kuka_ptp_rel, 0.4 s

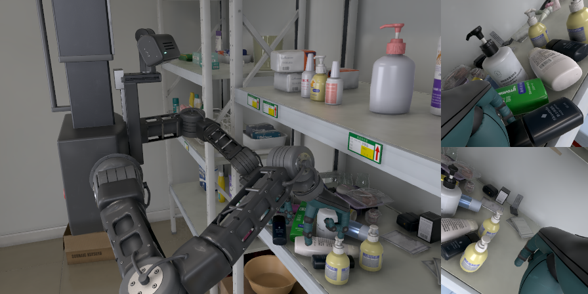R joints 4 76 20 118 73 -83 23, 473 -442 184, 0 0 -100, 100 0 0, 46, tips 15 4 124, 15 87 125, 6 44 74, -10 40 66. L joints 93 18 -102 99 55 -58 69, 535 -89 40, 2 -6 -100, -89 44 -5, 23, tips 15 -20 124, 15 -72 126, 6 -45 63, -10 -42 56. Torso joints 413. Base. Camera 12 -1112 637, 29 91 -29, 95 -31 -2

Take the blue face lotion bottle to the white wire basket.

R: PTP_REL {A1 13.86, A2 3.75, A3 -19.55, A4 -0.29, A5 2.65, A6 9.65, A7 -1.54}
R: GRIP(37.5)
R: SET_thumb({thumb_x -0.5, thumb_y 1.2, thumb_z 0.1})
R: SET_index({index_x 0.1, index_y -1.6, index_z 0.1})
R: SET_middle({middle_x 0.0, middle_y 0.0, middle_z -0.9})
R: SET_ring({ring_x 0.0, ring_y 0.0, ring_z -1.0})
L: PTP_REL {A1 3.60, A2 -0.03, A3 1.92, A4 0.63, A5 3.73, A6 -2.15, A7 -1.10}
L: GRIP(8.4)
L: SET_thumb({thumb_x 0.6, thumb_y 1.4, thumb_z 0.0})
L: SET_index({index_x 0.0, index_y -1.1, index_z 0.1})
L: SET_middle({middle_x 0.0, middle_y 0.0, middle_z 1.0})
L: SET_ring({ring_x 0.0, ring_y -0.2, ring_z 1.1})
